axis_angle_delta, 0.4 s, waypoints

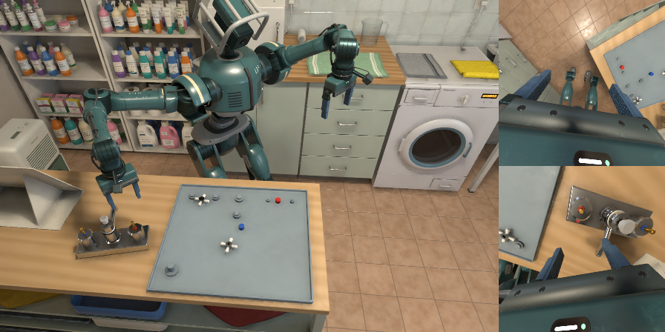R 218 -603 1016, -1 0 -100, -9 -100 0, 72. L 494 86 1192, 0 0 -100, 0 -100 0, 110. Base. Camera 1053 -779 1837, -56 48 -68, 66 75 -2

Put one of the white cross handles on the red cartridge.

right position: 3.1 13.7 -3.3; rotation: 0.03 0.00 1.00 22.1
left position: 0.0 0.0 0.0
base: 0.0 0.0 0.0
